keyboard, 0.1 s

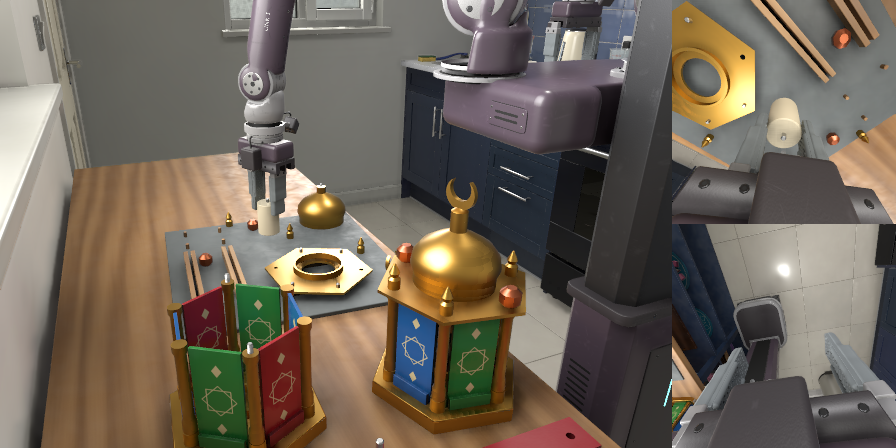R 506 136 1223, 0 100 0, 92 0 39, 94. L -126 356 936, -1 100 1, -79 -1 61, 38. Base. Camera 464, 0 39 92, 100 0 0

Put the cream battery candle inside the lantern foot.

L> r14 s19 x10
